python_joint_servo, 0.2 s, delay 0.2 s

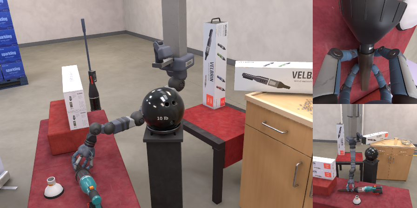R joints 23 59 42 18 -72 37, 616 -318 26, 40 -28 -88, 12 -93 35, 47, tips 0 -30 146, 33 2 146, 1 32 146, -29 -1 145. Torso joints 9. Base. Camera 1532 790 966, -78 -49 -39, -51 86 -6
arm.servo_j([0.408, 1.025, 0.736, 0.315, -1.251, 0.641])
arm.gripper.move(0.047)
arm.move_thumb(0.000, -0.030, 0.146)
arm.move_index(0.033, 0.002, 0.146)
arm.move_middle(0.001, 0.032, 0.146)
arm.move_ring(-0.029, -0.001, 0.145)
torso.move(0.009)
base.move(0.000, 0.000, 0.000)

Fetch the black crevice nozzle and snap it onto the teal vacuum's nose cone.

arm.servo_j([0.456, 1.005, 0.816, 0.071, -1.313, 0.862])
arm.gripper.move(0.031)
arm.move_thumb(0.002, -0.007, 0.135)
arm.move_index(-0.001, -0.016, 0.126)
arm.move_middle(-0.016, -0.002, 0.126)
arm.move_ring(-0.002, 0.016, 0.130)
